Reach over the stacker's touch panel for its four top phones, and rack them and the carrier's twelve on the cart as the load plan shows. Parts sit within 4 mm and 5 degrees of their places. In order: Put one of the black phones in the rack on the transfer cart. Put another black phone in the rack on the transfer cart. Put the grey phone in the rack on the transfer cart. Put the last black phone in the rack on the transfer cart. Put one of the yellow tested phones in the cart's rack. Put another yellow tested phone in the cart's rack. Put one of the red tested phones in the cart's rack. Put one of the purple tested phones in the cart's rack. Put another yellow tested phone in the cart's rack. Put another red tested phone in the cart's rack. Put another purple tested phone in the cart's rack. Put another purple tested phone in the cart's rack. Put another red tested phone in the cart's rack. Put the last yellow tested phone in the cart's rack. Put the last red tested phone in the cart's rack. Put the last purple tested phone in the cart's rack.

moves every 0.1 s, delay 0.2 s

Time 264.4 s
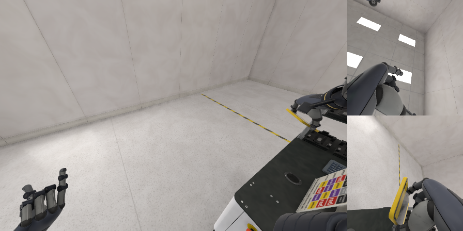C534 R625565341542590508502491600047t514506624i515591625m506545563r490543556l478542551e633562250 L411580292462445574410539482072t515512623i515394623m506456574r490459566l478461559e435629178 E480534

R502500498 L501499501
hold
hold
Rt502525498
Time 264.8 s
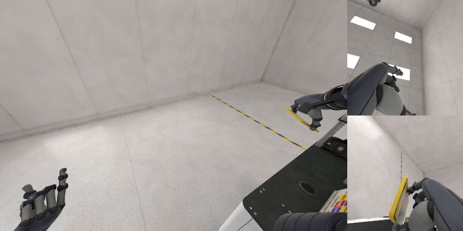C534 R625565340542590507503491600047t514506624i515591625m506545563r490543556l478542551e633562249 L412580292462445574410539482072t515512623i515394623m506456574r490459566l478461559e435629178 E480534

hold
hold
R500499499 L500500499
hold
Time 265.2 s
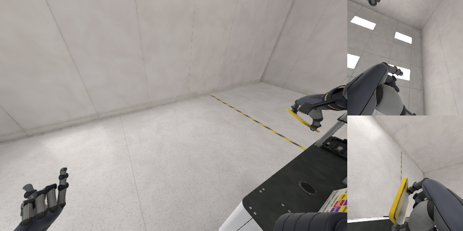C534 R626565340542590508502491600047t515506625i515591625m506545563r490543556l478542551e633563249 L412580292462445574410539482072t515512623i515394623m506456574r490459566l478461559e435629178 E480534

hold
hold
hold
B502500498
B507500494
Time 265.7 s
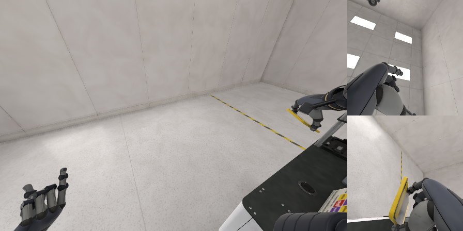C534 R626565340542590508502490600047t515506625i515591625m506545563r490543556l478542551e633563249 L412580292462445574410539482072t515512623i515394623m506456574r490459566l478461559e435629178 E480534

B514500489
B520500484
B526500479
R500500501 B532499474
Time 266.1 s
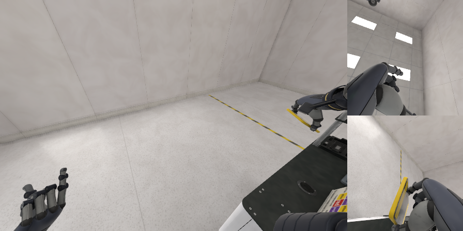C534 R625565340542590508502490599047t515506625i515591625m506545563r490543556l478542551e633563250 L412580292462445574410539482072t515512623i515394623m506456574r490459566l478461559e435629179 E480534

L500500501 B537499469
B542499466
B548498462
B553498457
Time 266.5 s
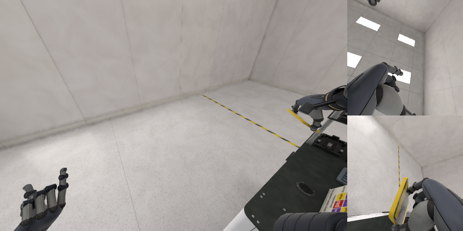C534 R626565340542590508502490600047t515506625i515591625m506545563r490543556l478542551e633563249 L412580292462445574410539482072t515512623i515394623m506456574r490459566l478461559e435629179 E480534

R500500501 B557498455
B560497452
B564497448
L501500501 B567497447
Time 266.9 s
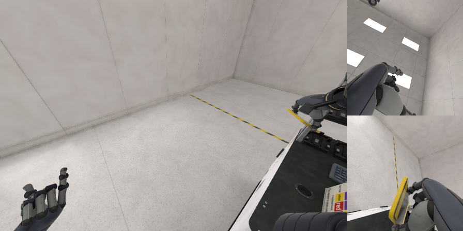C534 R626565340542590508502490600047t515506625i515591625m506545563r490543556l478542551e633563249 L412580292462445574410539482072t515512623i515394623m506456574r490459566l478461559e435629179 E480534

B569496446
B571496442
B573496443
B575496442
